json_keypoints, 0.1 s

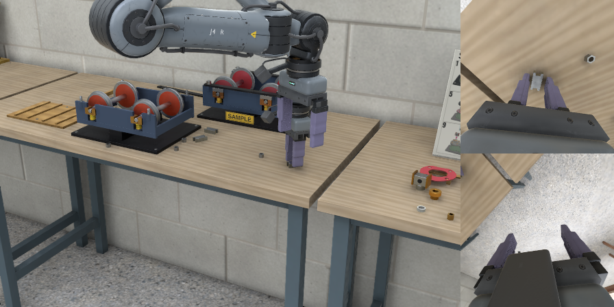R 160 -247 210, 0 0 -100, 0 -100 0, 94. L 342 -3 20, -1 -1 -100, 24 97 -1, 32. Base. Camera -554 -1121 638, 49 78 -39, 85 -53 0
{"right": {"points": [159.4, -246.6, 330.3, 159.8, -189.5, 210.3, 159.4, -303.5, 210.2]}, "left": {"points": [343.3, -2.7, 140.4, 348.4, 22.2, 20.2, 336.0, -28.7, 20.6]}, "base": [0.0, 0.0, 0.000]}

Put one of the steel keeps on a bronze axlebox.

{"right": {"points": [159.7, -246.6, 330.5, 160.1, -189.5, 210.6, 159.7, -303.5, 210.5]}, "left": {"points": [343.6, -2.7, 136.9, 346.7, 13.7, 16.8, 338.4, -20.6, 17.1]}, "base": [-0.1, 0.0, 0.000]}
